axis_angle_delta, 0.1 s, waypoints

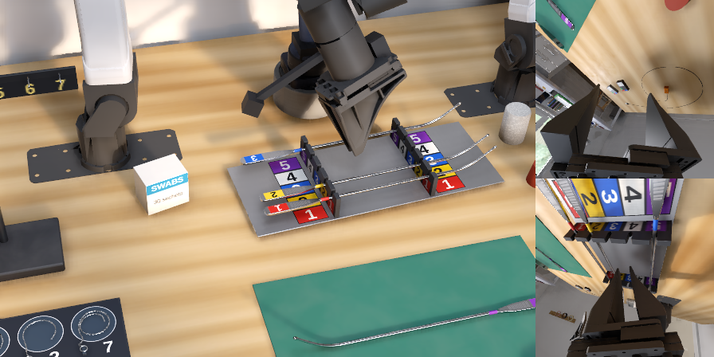R 169 7 50, 30 41 -86, -93 -6 -35, 16. L 319 299 106, 52 0 -86, -56 75 -34, 75. Camera 978 -342 785, -71 21 -67, 26 97 3

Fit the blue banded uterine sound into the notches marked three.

right position: -4.1 -0.3 -0.1; rotation: -0.99 0.02 0.12 0.9; gripper: 1.6
left position: 0.0 0.0 0.0
